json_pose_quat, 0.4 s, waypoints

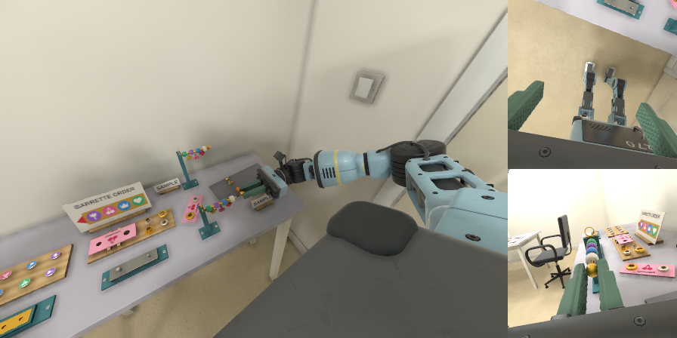R 466 -238 956, 12 99 2, 99 -12 1, 14. L 332 155 1240, 0 0 -100, 0 -100 0, 110. Base. Head -37 40. Camera 169 -50 1350, 61 -45 -65, -60 -80 0
{"right": {"position": [0.466, -0.238, 0.956], "rotation": [0.470, -0.521, -0.468, -0.538], "gripper": 0.014}, "left": {"position": [0.332, 0.155, 1.240], "rotation": [0.001, 1.000, 0.001, 0.000], "gripper": 0.110}, "base": [0.000, 0.000, 0.000], "head": [-0.640, 0.707]}

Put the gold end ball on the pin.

{"right": {"position": [0.466, -0.235, 0.955], "gripper": 0.000}, "head": [-0.637, 0.705]}
